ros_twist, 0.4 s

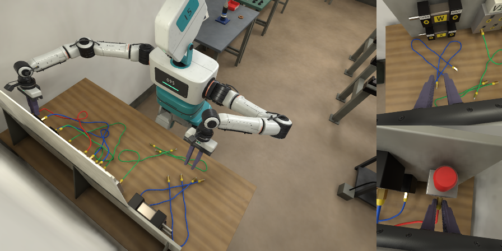R 605 -568 134, 30 0 -95, -1 -100 0, 15. L 399 302 239, 36 0 -93, 0 -100 0, 26. Base. Camera 767 444 1095, -51 -26 -82, -56 82 9

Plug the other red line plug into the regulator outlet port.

right_twist: {linear: {x: -0.010, y: -0.001, z: -0.004}, angular: {x: 0.00, y: 0.00, z: 0.00}}
right_gripper: {position: 0.000}
left_twist: {linear: {x: 0.000, y: 0.000, z: 0.000}, angular: {x: 0.00, y: 0.00, z: 0.00}}
left_gripper: {position: 0.026}
cmd_vel: {linear: {x: 0.000, y: 0.000}, angular: {z: 0.000}}
